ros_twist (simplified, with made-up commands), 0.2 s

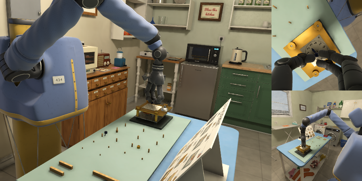R 613 208 105, 0 -1 -100, -85 53 0, 4, tips 0 -15 159, 15 13 161, -15 9 159. Base. Camera 1141 -782 472, -53 81 -26, 82 57 8

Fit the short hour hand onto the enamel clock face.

twist: {linear: {x: 0.005, y: 0.002, z: -0.030}, angular: {x: 0.00, y: 0.00, z: 0.00}}
gripper: {position: 0.000}
thumb: {thumb_x: 0.000, thumb_y: 0.000, thumb_z: 0.000}
index: {index_x: 0.000, index_y: 0.000, index_z: 0.000}
middle: {middle_x: 0.000, middle_y: 0.000, middle_z: 0.000}
cmd_vel: {linear: {x: 0.000, y: 0.000}, angular: {z: 0.00}}
